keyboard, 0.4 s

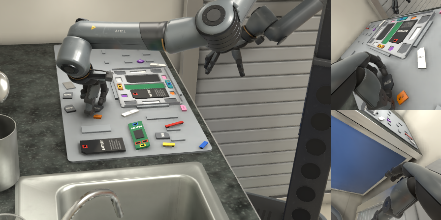R 244 779 1733, 0 100 0, -99 0 16, 96, tips 17 -13 122, 29 106 123, 6 107 125, -18 107 121. L -156 720 1316, 0 100 0, -20 0 -98, 17, tips 18 -22 108, 26 -67 109, 6 -44 75, -13 -40 67. Camera 1546, 2 48 88, 100 -5 0

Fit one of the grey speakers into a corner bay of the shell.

L> d1 r6 w1 e1 x4 thumb 0 -2 -2 index 0 2 -2 middle 0 0 -2 ring 0 0 -3
